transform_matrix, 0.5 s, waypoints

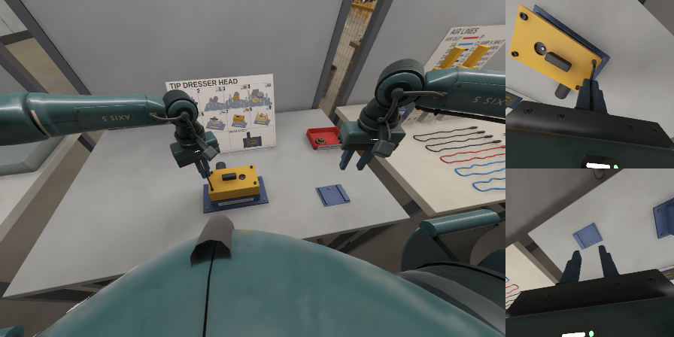R 349 -323 1058, -2 -6 -100, 26 96 -6, 33. L 442 73 994, -5 -4 -100, -33 94 -2, 4. Base. Head -10 50. Camera 105 -14 1393, 63 -11 -77, -17 -99 0
right matrix: -0.966 0.257 -0.016 0.349 0.257 0.964 -0.063 -0.323 -0.001 -0.065 -0.998 1.058; gripper: 0.033
left matrix: -0.941 -0.333 -0.052 0.442 -0.332 0.943 -0.038 0.073 0.062 -0.019 -0.998 0.994; gripper: 0.004
base: 0.000 0.000 0.000
head: -0.173 0.873

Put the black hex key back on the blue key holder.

right matrix: -0.329 0.895 -0.300 0.388 0.944 0.315 -0.096 -0.224 0.008 -0.314 -0.949 1.085; gripper: 0.035
left matrix: -0.925 -0.379 -0.016 0.440 -0.373 0.916 -0.146 0.070 0.070 -0.129 -0.989 1.038; gripper: 0.000
head: -0.175 0.872
